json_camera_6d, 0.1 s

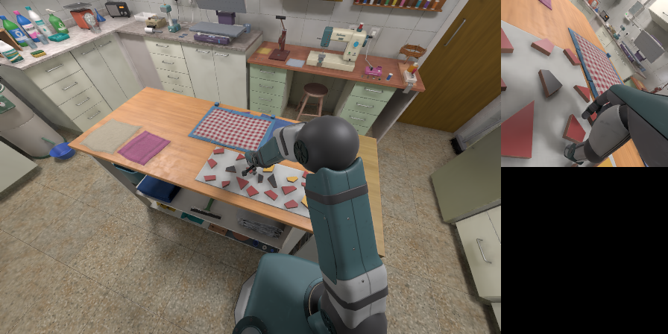R 4 3 877, 4 56 83, -38 -75 53, 33, tips 15 13 125, 15 79 126, 6 44 74. Base. Head 19 53. Camera 733, 0 -60 -80
{"arm": {"position": [0.004, 0.003, 0.877], "rotation": [-0.922, 0.337, -0.189, -0.385, -0.754, 0.532], "gripper": 0.033, "thumb": [0.015, 0.013, 0.125], "index": [0.015, 0.079, 0.126], "middle": [0.006, 0.044, 0.074]}, "base": [0.000, 0.000, 0.000], "head": [0.337, 0.926]}

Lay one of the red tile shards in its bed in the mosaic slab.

{"arm": {"position": [0.003, -0.001, 0.867], "rotation": [-0.956, 0.220, -0.195, -0.292, -0.780, 0.553], "gripper": 0.031, "thumb": [0.015, 0.015, 0.125], "index": [0.015, 0.079, 0.126], "middle": [0.006, 0.044, 0.074]}, "base": [0.000, 0.000, 0.000], "head": [0.337, 0.926]}
